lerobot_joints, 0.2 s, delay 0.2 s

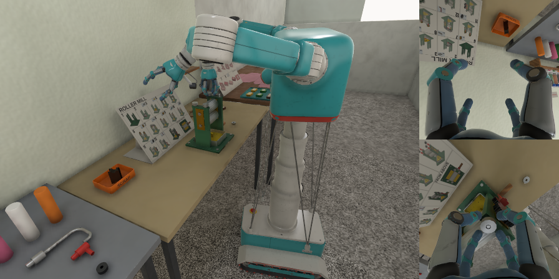R joints 97 43 -90 103 -80 74 92, 429 -108 248, 1 0 -100, -96 27 -1, 39, tips 0 -26 123, 26 0 123, 0 26 123, -27 0 123. L joints 97 67 -85 121 -128 75 -134, 545 237 381, 77 10 -63, -53 66 -54, 96, tips 0 55 123, 55 0 123, 0 -55 123, -55 0 123. Torso joints 491. Base. Camera 152 1015 619, 22 -84 -49, -97 -22 -6
{"right_j1.pos": 97.1, "right_j2.pos": 43.4, "right_j3.pos": -90.5, "right_j4.pos": 103.1, "right_j5.pos": -80.3, "right_j6.pos": 74.1, "right_j7.pos": 92.3, "right_grip.pos": 31, "right_thumb_x.pos": 0.0, "right_thumb_y.pos": -26.2, "right_thumb_z.pos": 123.1, "right_index_x.pos": 26.4, "right_index_y.pos": 0.0, "right_index_z.pos": 122.6, "right_middle_x.pos": 0.0, "right_middle_y.pos": 26.4, "right_middle_z.pos": 122.9, "right_ring_x.pos": -26.6, "right_ring_y.pos": 0.0, "right_ring_z.pos": 123.2, "left_j1.pos": 97.0, "left_j2.pos": 67.2, "left_j3.pos": -85.3, "left_j4.pos": 121.3, "left_j5.pos": -128.3, "left_j6.pos": 75.1, "left_j7.pos": -134.4, "left_grip.pos": 76, "left_thumb_x.pos": 0.0, "left_thumb_y.pos": 54.7, "left_thumb_z.pos": 123.3, "left_index_x.pos": 55.1, "left_index_y.pos": 0.0, "left_index_z.pos": 123.0, "left_middle_x.pos": 0.0, "left_middle_y.pos": -55.0, "left_middle_z.pos": 123.5, "left_ring_x.pos": -54.7, "left_ring_y.pos": 0.0, "left_ring_z.pos": 123.3, "t1.pos": 491.1, "forward.pos": 0.0, "left.pos": 0.0, "turn_left.pos": 0.0}

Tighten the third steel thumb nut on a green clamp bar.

{"right_j1.pos": 95.1, "right_j2.pos": 43.3, "right_j3.pos": -88.0, "right_j4.pos": 103.1, "right_j5.pos": -81.9, "right_j6.pos": 76.1, "right_j7.pos": 42.0, "right_grip.pos": 32, "right_thumb_x.pos": 0.0, "right_thumb_y.pos": -25.9, "right_thumb_z.pos": 123.4, "right_index_x.pos": 26.5, "right_index_y.pos": 0.0, "right_index_z.pos": 122.5, "right_middle_x.pos": 0.0, "right_middle_y.pos": 27.1, "right_middle_z.pos": 122.9, "right_ring_x.pos": -27.0, "right_ring_y.pos": 0.0, "right_ring_z.pos": 123.3, "left_j1.pos": 96.9, "left_j2.pos": 67.2, "left_j3.pos": -85.4, "left_j4.pos": 121.3, "left_j5.pos": -128.5, "left_j6.pos": 75.1, "left_j7.pos": -134.4, "left_grip.pos": 77, "left_thumb_x.pos": 0.0, "left_thumb_y.pos": 55.4, "left_thumb_z.pos": 123.3, "left_index_x.pos": 55.4, "left_index_y.pos": 0.0, "left_index_z.pos": 123.1, "left_middle_x.pos": 0.0, "left_middle_y.pos": -54.9, "left_middle_z.pos": 123.5, "left_ring_x.pos": -55.8, "left_ring_y.pos": 0.0, "left_ring_z.pos": 123.1, "t1.pos": 491.9, "forward.pos": 0.0, "left.pos": 0.0, "turn_left.pos": 0.0}
